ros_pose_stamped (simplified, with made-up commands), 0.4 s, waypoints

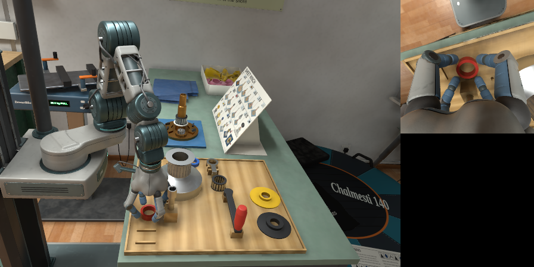R 346 -166 875, 0 1 -100, 87 50 0, 59, tips 0 -39 157, 40 0 158, 0 39 157, -40 0 158. Base. Camera 374 -851 1550, 13 86 -50, 99 -9 10
pose: {position: {x: 0.3457, y: -0.1655, z: 0.8754}, orientation: {x: -0.500, y: -0.866, z: -0.003, w: 0.002}}
gripper: {position: 0.0591}
thumb: {thumb_x: 0.0000, thumb_y: -0.0390, thumb_z: 0.1572}
index: {index_x: 0.0395, index_y: 0.0000, index_z: 0.1575}
middle: {middle_x: 0.0000, middle_y: 0.0391, middle_z: 0.1571}
ring: {ring_x: -0.0396, ring_y: 0.0000, ring_z: 0.1576}
base: {forward: 0.0000, left: 0.0000, turn_left: 0.000}

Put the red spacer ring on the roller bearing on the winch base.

pose: {position: {x: 0.3457, y: -0.1650, z: 0.8691}, orientation: {x: -0.500, y: -0.866, z: -0.003, w: 0.001}}
gripper: {position: 0.0580}
thumb: {thumb_x: 0.0000, thumb_y: -0.0371, thumb_z: 0.1572}
index: {index_x: 0.0370, index_y: 0.0000, index_z: 0.1575}
middle: {middle_x: 0.0000, middle_y: 0.0371, middle_z: 0.1570}
ring: {ring_x: -0.0371, ring_y: 0.0000, ring_z: 0.1576}
base: {forward: 0.0002, left: 0.0000, turn_left: 0.000}
